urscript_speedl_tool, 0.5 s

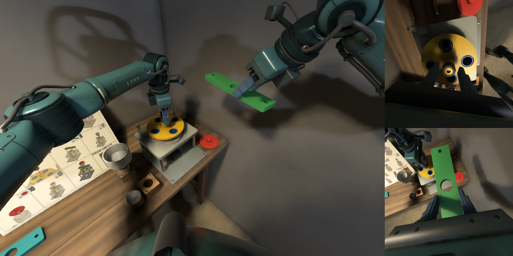R 134 191 355, -33 84 44, 82 1 58, 47. L -109 383 485, 0 100 1, 39 1 -92, 44. Base. Camera 577, 0 67 74, 100 0 0

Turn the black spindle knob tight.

speedl(in_tool([0.000, 0.000, 0.000, 0.00, 0.00, 0.00]), a=5) # right
rq_move(173) # right
speedl(in_tool([-0.087, 0.011, -0.060, 0.12, 0.17, -0.31]), a=5) # left
rq_move(152) # left
set_base([0.000, 0.000, 0.000])
